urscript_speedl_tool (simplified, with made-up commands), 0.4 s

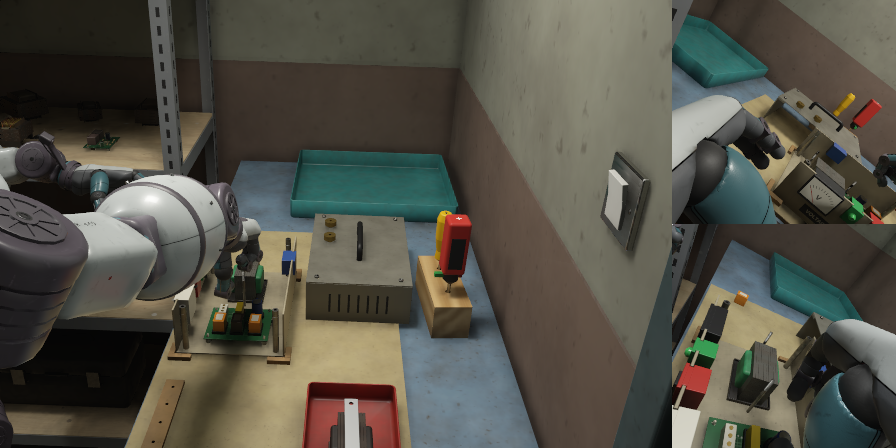R -156 633 1016, 2 99 14, 32 -14 94, 25, tips 24 26 134, 25 88 135, 9 54 93. L -394 613 1231, 56 39 -73, -80 0 -60, 105, tips 21 5 153, 30 -121 155, 6 -121 154. Base. Camera 1549, 1 45 89, 100 -3 0

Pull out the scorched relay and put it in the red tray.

right: speedl(in_tool([-0.021, -0.049, 0.025, -0.04, 0.01, -0.59]), a=5)
right: rq_move(206)
right: set_thumb([0.001, 0.003, -0.001])
right: set_index([0.000, 0.000, 0.000])
right: set_middle([0.000, 0.000, 0.000])
left: speedl(in_tool([0.000, 0.000, 0.000, 0.00, 0.00, 0.00]), a=5)
left: rq_move(29)
left: set_thumb([0.000, 0.000, 0.000])
left: set_index([0.000, 0.000, 0.000])
left: set_middle([0.000, 0.000, 0.000])
set_base([0.000, 0.000, 0.000])
